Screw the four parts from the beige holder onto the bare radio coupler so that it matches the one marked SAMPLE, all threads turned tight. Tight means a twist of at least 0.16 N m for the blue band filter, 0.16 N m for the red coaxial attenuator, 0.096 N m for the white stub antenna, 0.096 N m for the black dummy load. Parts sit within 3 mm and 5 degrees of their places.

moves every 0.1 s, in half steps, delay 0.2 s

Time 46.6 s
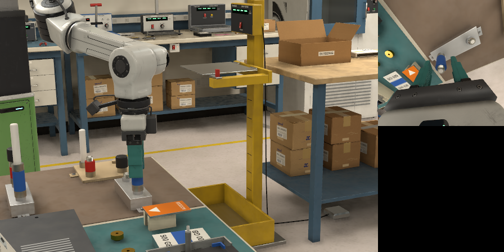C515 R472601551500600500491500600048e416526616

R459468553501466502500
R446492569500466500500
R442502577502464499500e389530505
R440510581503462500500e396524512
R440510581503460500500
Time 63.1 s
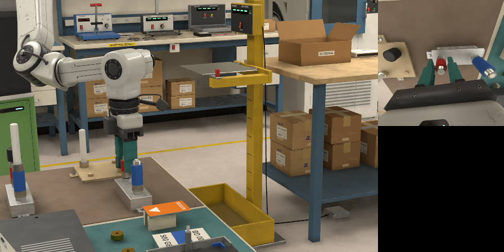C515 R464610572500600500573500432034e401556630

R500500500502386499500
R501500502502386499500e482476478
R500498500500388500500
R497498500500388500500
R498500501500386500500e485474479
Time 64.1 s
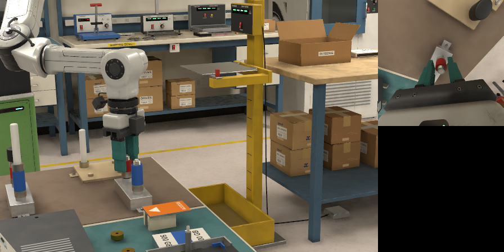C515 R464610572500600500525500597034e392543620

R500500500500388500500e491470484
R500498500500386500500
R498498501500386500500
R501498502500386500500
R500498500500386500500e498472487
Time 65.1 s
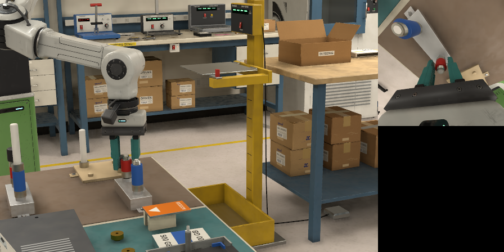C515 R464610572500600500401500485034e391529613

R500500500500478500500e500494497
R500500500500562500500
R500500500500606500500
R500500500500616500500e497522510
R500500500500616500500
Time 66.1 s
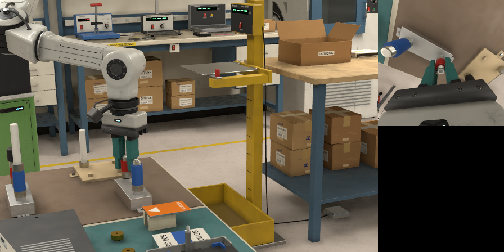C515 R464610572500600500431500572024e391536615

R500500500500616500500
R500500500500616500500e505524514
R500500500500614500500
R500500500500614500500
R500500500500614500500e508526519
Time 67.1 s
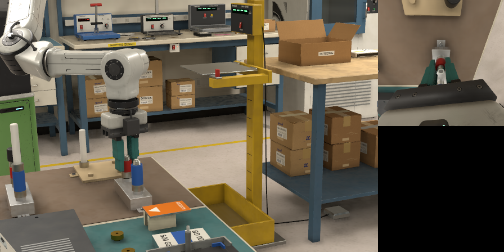C515 R464610572500600500597500524024e396550624

R500500500500614500500e515520519
R500500500500614500500
R500500500500614500500
R500500500500614500500e520518518
R500500500500614500500
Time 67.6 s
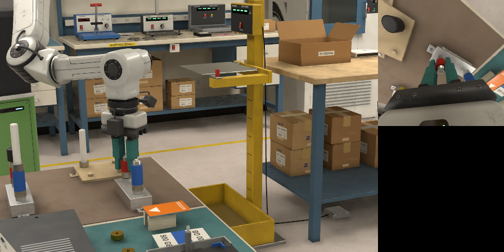C515 R464610572500600500577500436024e401556630

R500500500500614500500
R500500500500614500500e521512517
R500500500500608500510
R500500500500568500500
R500500500500526500500
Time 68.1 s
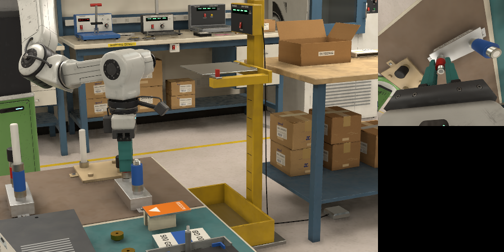C515 R464610572500600500475500403024e406559635

hold
hold
hold
hold
hold
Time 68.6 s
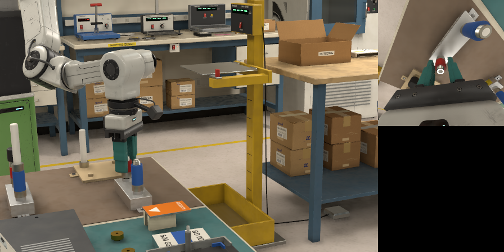C515 R464610572500600500464500407034e407560635

R501500502500454500500e488494489
R501500502500408500500
R497498500500388500500
R500498500500386500500e479484480
R500498500500384500500
R499498498500386500500
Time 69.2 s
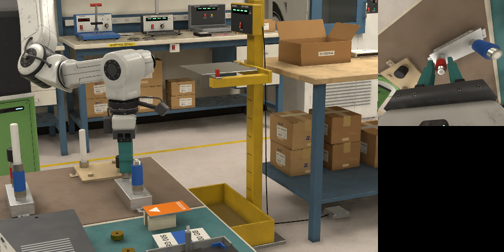C515 R464610572500600500526500403034e403557632

R498500501500386500500e480480478
R500500500500386500500
R498498501500386500500
R501498502501386502500e484474477
R500500500501386502500
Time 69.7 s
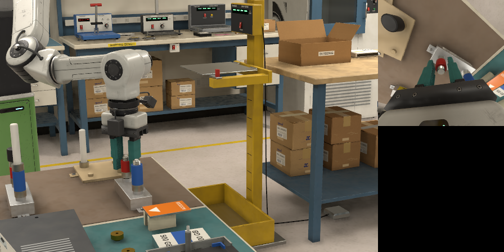C515 R464610572500600499597500474034e397553627

R499498498502386499500
R498498501502386499500e485474481
R500498500500384500500
R500500500500384500500
R500500500500386500500e489470481
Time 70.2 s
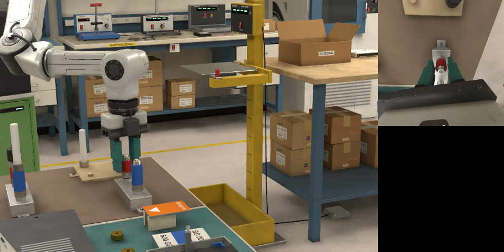C515 R464610572500600500571500570034e393545621

R500498500500386500500
R500498500500386500500
R501500502500386500500
R500498500500386500500e494470485
R498498501500386500500
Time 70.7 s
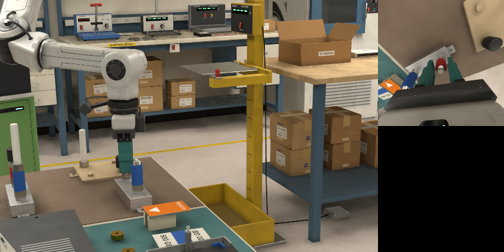C515 R464611572500600500475500597034e392539617

R499498498500386500500
R500500500500386500500e501474487
R500498500500386500500
R501498502500384500500
R501500502500384500466e500474490
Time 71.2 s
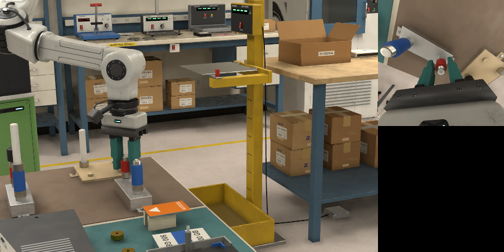C515 R464610572500600500401500517034e391531614

R500498500500386500500
R498498501500402500500
R501500502500478500500
R498500501500562500500e500510503
R500500500500606500500
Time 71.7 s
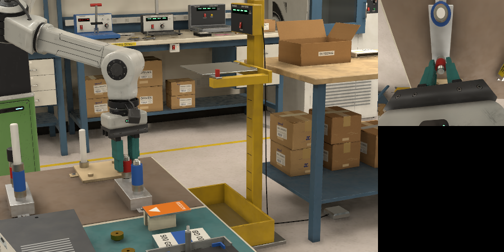C515 R464610572500600500418500442024e391527612

R500500500500616500500
R500500500500616500500e498524511
R500500500500616500500
R500500500500614500500
R500500500500614500500e501524512
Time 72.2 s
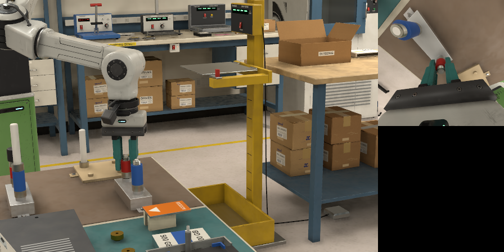C515 R464610572500600500408500538024e391533614

R500500500500614500500
R500500500500614500500
R500500500499614498500e503526515
R500500500499616498500
R500500500500616500500
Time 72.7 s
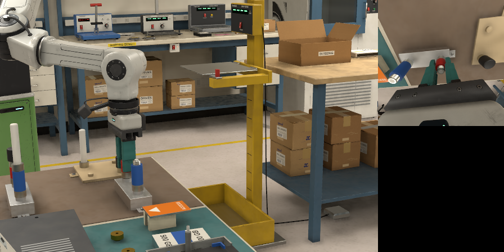C515 R464610572500600500486500599024e392540618

R500500500500614500500e506526515
R500500500500614500500
R500500500500614500500
R500500500500614500500e511526519
R500500500500614500500
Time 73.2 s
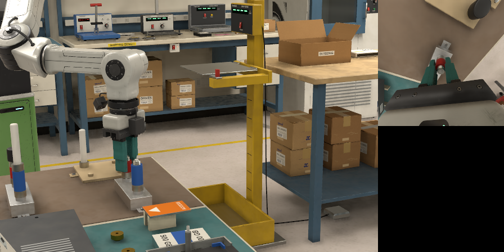C515 R464610572500600500572500570024e394547622

R500500500500616500500e514522520
R500500500500616500500
R500500500500614500500
R500500500500614500500e517520517
R500500500500614500500
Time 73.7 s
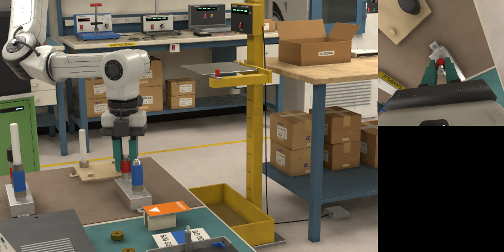C515 R464610572500600500593500463024e399553628

R500500500500614500500
R500500500500614500500e520516518
R500500500500614500500
R500500500500614500500
R500500500500608500510e519512516
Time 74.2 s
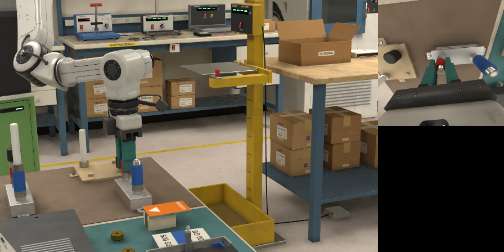C515 R464611572500600500515500401024e403558633

R498500501500568500500
R498500501500526500500
hold
hold
hold
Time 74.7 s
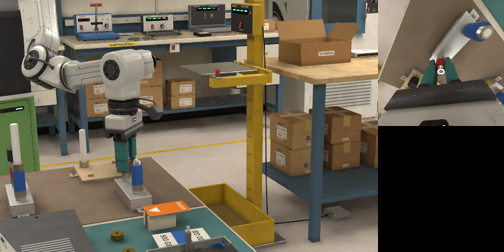C515 R463611572500600500464500407034e406560635

hold
hold
R500500500500454500500
R500500500500408500500
R500498500500386500500e478484479
R500498500500386500500
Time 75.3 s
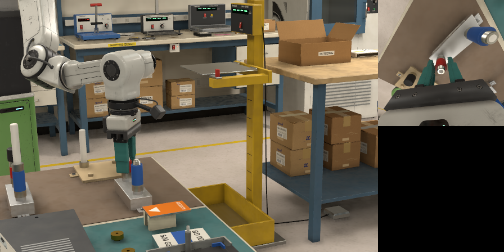C515 R464611572500600500496500400034e405559634

R500498500500386500500
R500500500500386500500e480480478
R500500500500384500500
R499498498500386500500
R501498502500386500500e482476478
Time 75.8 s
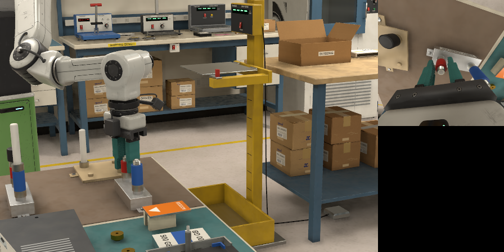C515 R464611572500600500584500446034e399554628

R500498500500386500500
R497500500501386502500
R500500500501384502500e485474479
R500498500500384500500
R498498501502386499500
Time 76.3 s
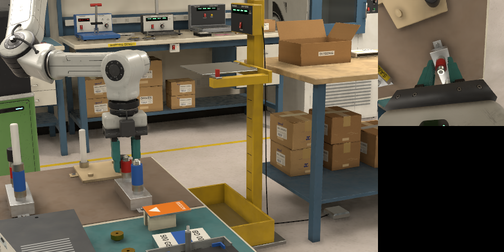C515 R464611572500600500589501546034e395548623

R501498502502386499500e490470482
R500498500500386500500
R499498498500386500500
R500500500500386500500e493472483
R500498500500386500500
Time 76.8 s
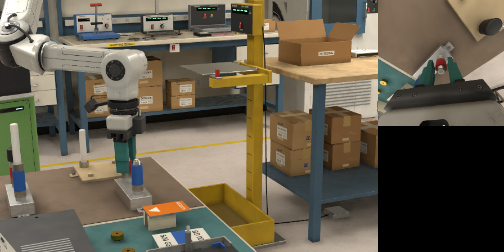C515 R464611572500600500505500600034e392541619

R500498500500384500500
R500500500500384500500e497472485
R500500500500386500500
R500498500500386500500
R501498502500386500466e500476490
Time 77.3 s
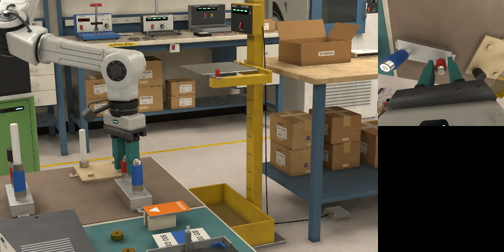C515 R464611572500600500411500545034e391534615

R500498500500386500500
R500498500502400499500
R498500501500474500500e498492497
R498500501500556500500
R500500500500600500500
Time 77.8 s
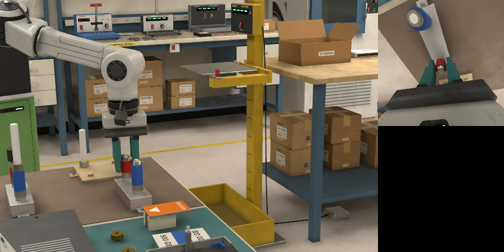C515 R464611572500600500402500479024e391529613

R500500500500608500500
R500500500500608500500e500520510
R500500500500608500500
R500500500500608500500
R500500500500608500500e501522512
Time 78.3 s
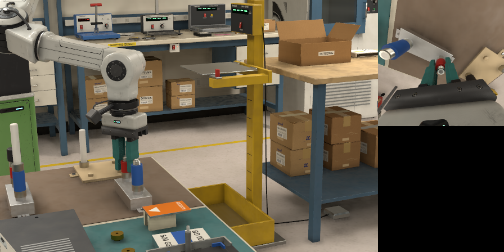C515 R464611572500600500425500566024e391535615

R500500500500608500500
R500500500500608500500
R500500500500608500500
R500500500500606500500e506524515
R500500500500606500500
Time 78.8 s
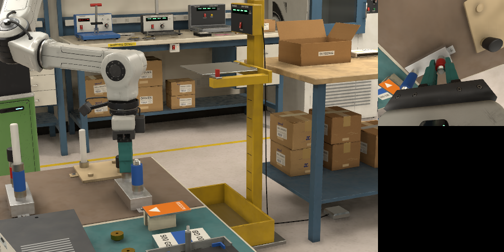C515 R464611572500600500523500597024e392542619

R500500500500608500500
R500500500500608500500e509524516
R500500500500608500500
R500500500500608500500
R500500500500608500500e514522517
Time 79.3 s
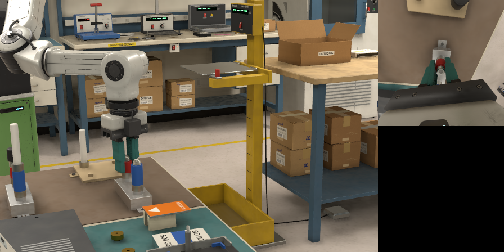C515 R464611572500600500593500536024e395548623

R500500500500610500500
R500500500500610500500
R500500500500612500500e515520519
R501500502500610500500
R501500502500610500500
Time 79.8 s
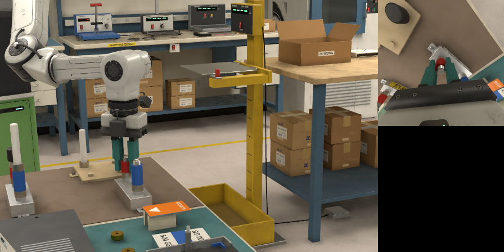C515 R464611572500600500587500451024e399554628

R501500502500610500500e518518519
R500502500500612500500
R497502500498604501500
R501502502500566500500
R500502500500528500500
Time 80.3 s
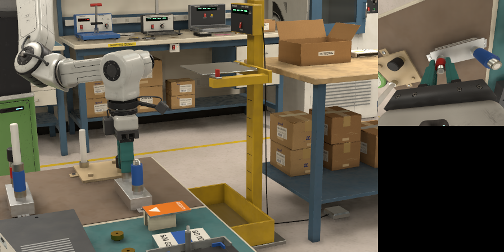C515 R464611572500600500510500401024e404558633

hold
hold
R500500500500502500524
hold
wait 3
R501500502
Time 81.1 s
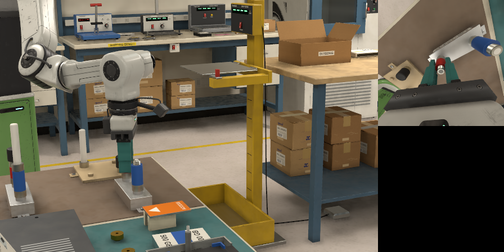C515 R464611572500600500498500400030e404559633

hold
hold
hold
hold
R500500500500454500504e486488488
R500500500500406500500
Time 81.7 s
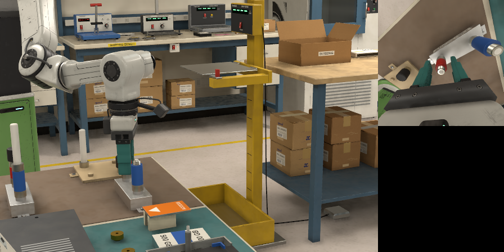C515 R464611572500600500498500400048e405559634

R499498498500386500500
R500498500500386500500e481482479
R498498501500386500500
R497498500500386500500
R500500500500386500500e481476479
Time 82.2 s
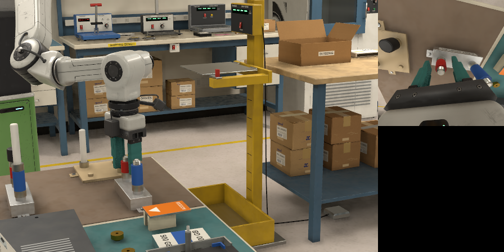C515 R464611572500600500580500440052e399554629

R502498499500386500500
R498500501500386500500
R500500500500384500500e485474479
R500498500500384500500
R500498500500386500500
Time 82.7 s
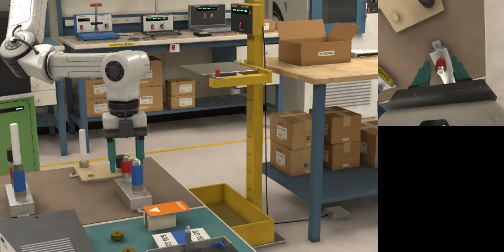C515 R464611572500600499592500539052e395548623

R501500502500386500500e489472481
R500498500501386502500
R497498500501386502500
R500500500502386499500e493472483
R500498500502386499500
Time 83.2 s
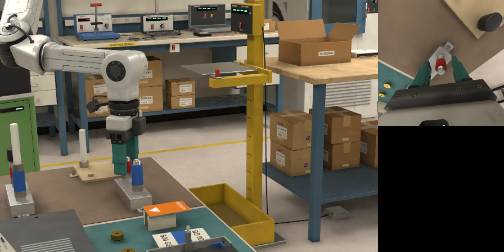C515 R464611572500600500512500599052e392541619

R500494500500390500500
R501474502500414500500
R498452504500442500500e481464484
R494436526500458500500
R488436552500460500500
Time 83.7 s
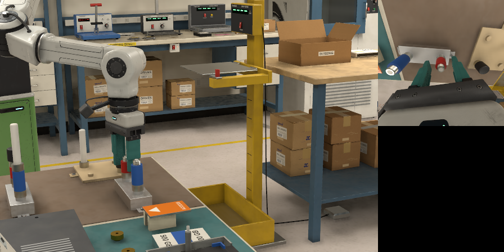C515 R464606572500600500434500575052e390533615

R482460583500460500500
R478490601500460500500
R478510601503460500500e452512512
R480518587503460500500e461508510
R486526564501462502500
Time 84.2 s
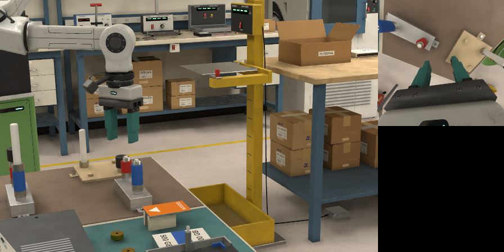C515 R459599595500600500410500543052e376532615

R491532543500464500500
R496530522500476500500
R499524508
R500516500
R500508500
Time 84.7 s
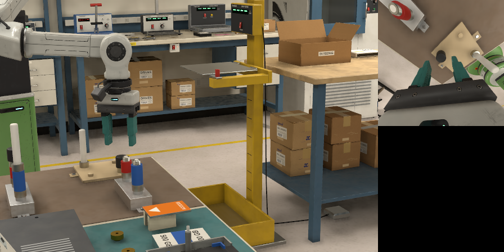C515 R457605603500600500403500523052e373535617

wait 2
R500500500
hold
R500502500
R500512500
R500524500
R500532500
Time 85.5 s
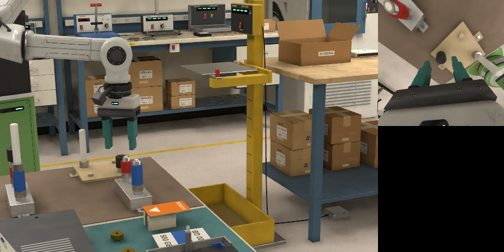C515 R457608603500600500403500523052e374536617

R500532500
R500530500
R500526500500500500460
R500520500500500500460
R500512500500500500460
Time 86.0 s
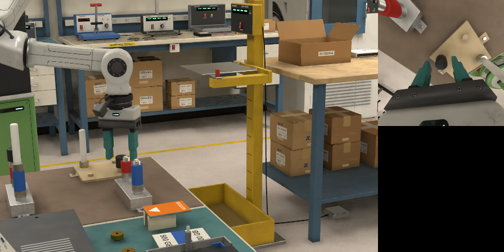C515 R457616603500600500403500523052e375540619

hold
R500500500500500500460
R500500500500500500460
hold
hold
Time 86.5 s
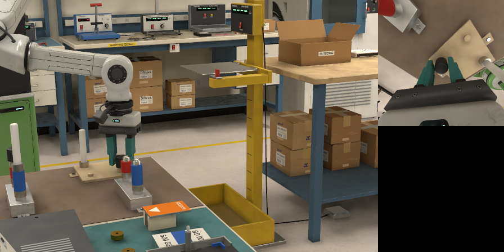C515 R457618603500600500403500523029e375541620

hold
hold
R500484500
R499466498500498500500
R502444486500484500500
R505430472500468500500
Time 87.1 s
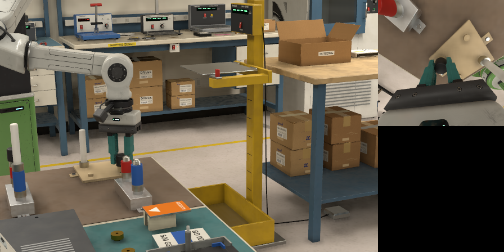C515 R457613602500600500402500521028e375539619

R511424453500460500500
R514428436502460499500
R517432427502460499500e528434471
R517434423500460500500
R516440425497460500500
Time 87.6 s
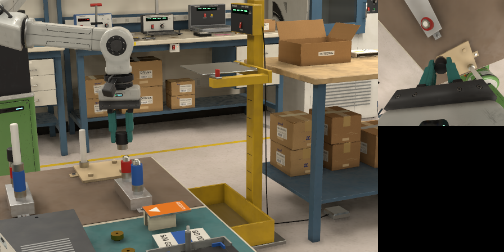C515 R461595587500600501401500485028e378524612

R515450434500460500500
R512472443500460500500
R511492456499462498500
R506510477499476498500
R501514492
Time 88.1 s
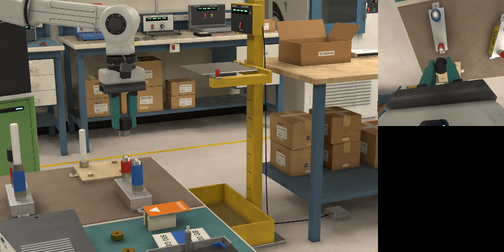C515 R464587573500600501411500455028e386515608

R498514501
R498510501
hold
hold
hold
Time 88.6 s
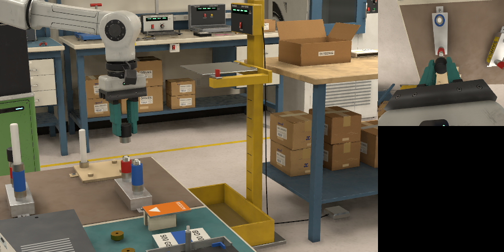C515 R464590572501600500413501451028e387517609

R500516500
R500532500
R500538500
R500530500e508510501
R500524500
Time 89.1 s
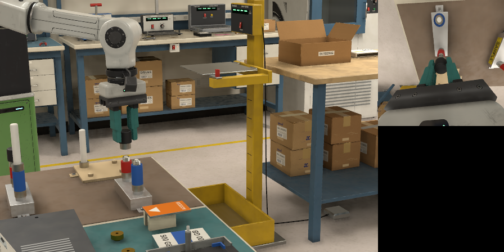C515 R464596572501600500413501451028e388520609

R500516500
R498512501
R500510500
R500506500
hold
